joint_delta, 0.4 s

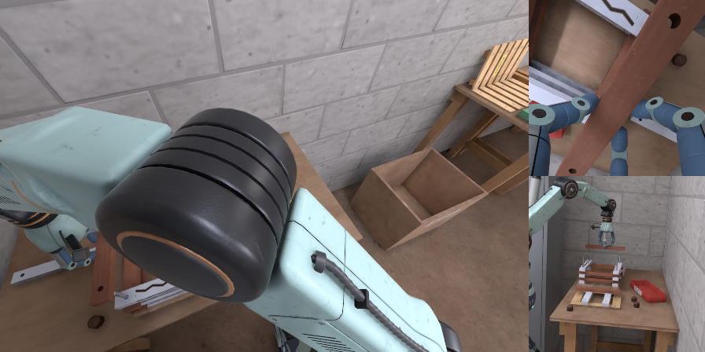R joints -61 34 71 -10 71 -34, 286 506 218, 1 -2 -100, -13 99 -2, 34, tips 0 -29 147, 18 14 144, -18 14 144. Torso joints 242. Base. Head -13 53. Camera 47 194 681, 59 -13 -80, -22 -98 0

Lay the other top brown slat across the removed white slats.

R503492510500498497485t500511496i497494498m505493497 B500500500
